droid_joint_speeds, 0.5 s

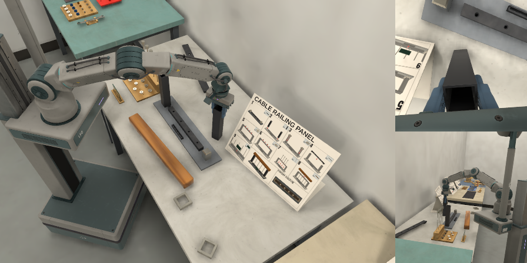R joints -2 64 31 59 -31 64 -39, 704 193 167, 0 0 -100, -94 33 0, 38. Torso joints 603. Base. Camera 849 -770 1220, -15 62 -77, 97 24 0

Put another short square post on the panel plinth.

[0.21, -0.29, 0.05, 0.17, 0.08, 0.13, 0.17, 0.77, 0.001, 0.000, 0.000, 0.000]
